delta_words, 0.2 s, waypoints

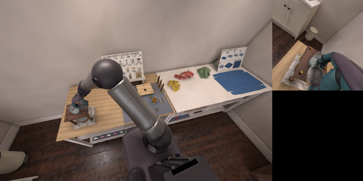R -421 644 335, 0 100 0, -98 0 -17, 52, tips 16 13 124, 24 80 126, 7 80 125, -10 43 56, -22 42 51. Base. Camera 919, 0 80 60, 100 0 0

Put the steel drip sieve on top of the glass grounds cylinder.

R left 65 up 15 near 4 tipaway 1 close 15t501508499i500495500m500495499r500499500l500500500 B500500500
